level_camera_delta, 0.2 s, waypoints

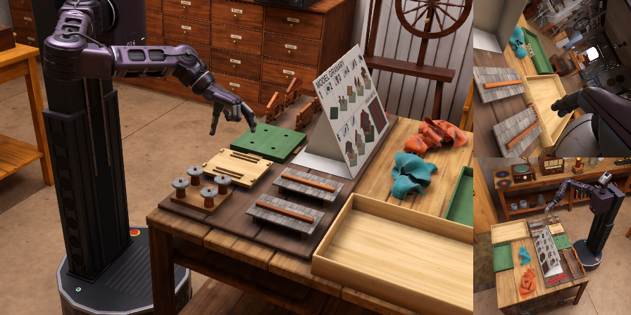R 7 551 1116, 15 94 -31, 98 -18 -9, 81, tips 13 -11 103, 20 89 104, 5 90 105, -9 34 56, -18 33 50. Base. Camera 778, 1 49 87, 100 -3 0

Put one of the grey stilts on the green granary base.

R489510509522522505500t500500500m500500500r500500500l500500500 B500500500
